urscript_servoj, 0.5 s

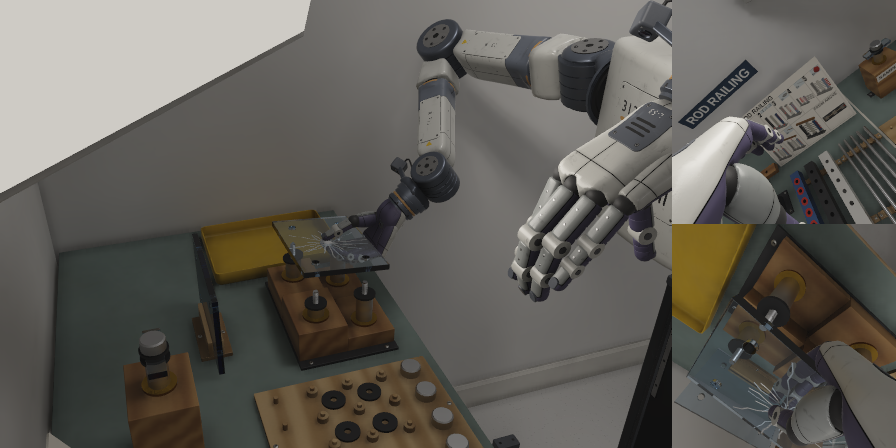R joints 75 74 -116 132 -4 -56 -82, 500 -303 959, 100 2 0, 0 0 -100, 4, tips 16 39 123, 22 59 126, 3 57 126, -13 57 121, -28 56 109. L joints 107 68 -63 116 87 -101 46, 461 305 1291, 0 0 -100, -100 0 0, 96, tips 15 12 123, 21 -106 124, 4 -106 125, -13 -107 122, -28 -104 102. Torso joints 750. Base. Camera 798 692 1596, -26 -83 -50, -96 30 0
servoj([1.3038, 1.2874, -2.0182, 2.3005, -0.0648, -0.9764, -1.4280]) # right
rq_move(244) # right
set_thumb([0.016, 0.039, 0.123]) # right
set_index([0.022, 0.059, 0.126]) # right
set_middle([0.003, 0.057, 0.126]) # right
set_ring([-0.013, 0.057, 0.121]) # right
set_little([-0.028, 0.056, 0.109]) # right
servoj([1.8605, 1.1879, -1.0940, 2.0302, 1.5171, -1.7574, 0.8064]) # left
rq_move(0) # left
set_thumb([0.015, 0.012, 0.123]) # left
set_index([0.021, -0.106, 0.124]) # left
set_middle([0.004, -0.106, 0.125]) # left
set_ring([-0.013, -0.107, 0.122]) # left
set_little([-0.028, -0.104, 0.102]) # left
set_torso([0.750])
set_base([0.000, 0.000, 0.0000])

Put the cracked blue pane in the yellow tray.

servoj([1.4320, 1.2909, -2.0141, 2.2833, 0.2245, -1.0889, -1.4093]) # right
rq_move(255) # right
set_thumb([0.015, 0.055, 0.116]) # right
set_index([0.021, 0.044, 0.120]) # right
set_middle([0.004, 0.047, 0.121]) # right
set_ring([-0.013, 0.055, 0.121]) # right
set_little([-0.027, 0.054, 0.109]) # right
servoj([1.8616, 1.1902, -1.0926, 2.0320, 1.5190, -1.7583, 0.8064]) # left
